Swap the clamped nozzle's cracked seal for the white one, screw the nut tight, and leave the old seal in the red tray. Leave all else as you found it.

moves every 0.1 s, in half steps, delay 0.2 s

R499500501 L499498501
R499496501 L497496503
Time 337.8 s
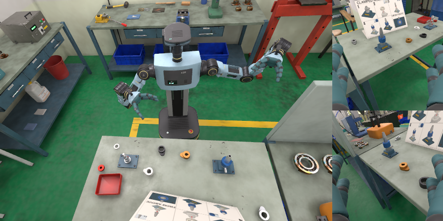C553 R463679392578510439439527426111t519434631i519566631m481566631r481434631e407742459 L621654421441522422422507562112t519566631i519434631m481434631r481566631e631712486

R499490501e500490500 L497490503e500490500
R497480503e501480501 L497480503e500482500
R497470503e501470501 L499468501e500470500
R498460504e500460500 L500458503e500460500
R499450501e497452497 L500448503e501450499
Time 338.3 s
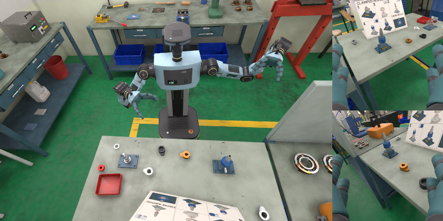C553 R463678392578510439439527426111t519434631i519566631m481566631r481434631e407740459 L621653421441522422422507562112t519566631i519434631m481434631r481566631e631710486

R499440501e496444493 L497440503e503442500
R499440501e497444494 L497440503e503444500
R497444503e497446497 L497444503e500446500
R497448503e500450500 L499448501e500450500
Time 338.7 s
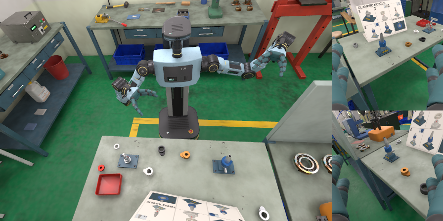C553 R463669392578510439439527426111t519434631i519566631m481566631r481434631e406731458 L621644421441522422422507562112t519566631i519434631m481434631r481566631e631702486

R499450501e500450500 L499448501e500450500
R500450503e500450500 L499448501e500450500
R500452503e501452501 L498450504e500452500
R498450504e501452501 L498450504e500452500
